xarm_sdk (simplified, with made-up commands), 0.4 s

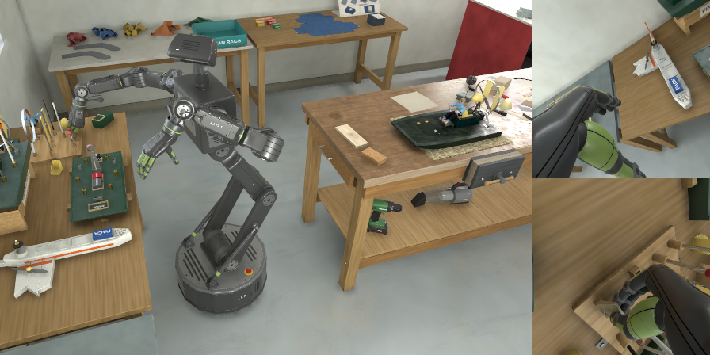R 509 -613 48, 42 -56 -72, 17 82 -54, 0, tips 15 38 124, 24 53 125, 6 52 124, -10 40 63, -21 39 57. L 342 380 388, 0 0 -100, -100 0 0, 96, tips 15 12 123, 21 -106 124, 4 -106 125, -13 -107 122, -28 -104 102. Base. Camera 604 1516 1231, -40 -67 -62, -87 50 1
right.set_servo_cartesian([509.4, -612.5, 47.6, -143.0, 25.9, -173.4])
right.set_gripper_position(0)
right.move_thumb(15.1, 38.0, 123.8)
right.move_index(23.9, 52.7, 125.2)
right.move_middle(6.4, 52.5, 124.2)
right.move_ring(-9.7, 40.1, 63.1)
right.move_little(-20.9, 39.2, 57.3)
left.set_servo_cartesian([341.8, 379.5, 387.6, 179.9, -0.1, -90.1])
left.set_gripper_position(850)
left.move_thumb(15.0, 12.0, 123.1)
left.move_index(21.1, -105.6, 124.2)
left.move_middle(4.0, -106.2, 125.3)
left.move_ring(-12.6, -106.9, 121.5)
left.move_little(-28.2, -104.4, 102.2)
base.move(0.0, 0.0, 0.0)

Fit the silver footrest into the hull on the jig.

right.set_servo_cartesian([511.4, -609.9, 73.0, -143.0, 25.9, -173.4])
right.move_thumb(18.2, 65.3, 111.4)
right.move_index(20.8, 40.3, 119.5)
right.move_middle(5.3, 41.8, 118.1)
right.move_ring(-9.6, 40.2, 58.8)
right.move_little(-20.8, 39.7, 54.4)
left.set_servo_cartesian([342.2, 379.5, 387.5, 179.9, -0.2, -90.1])
base.move(-0.1, 0.0, 0.0)
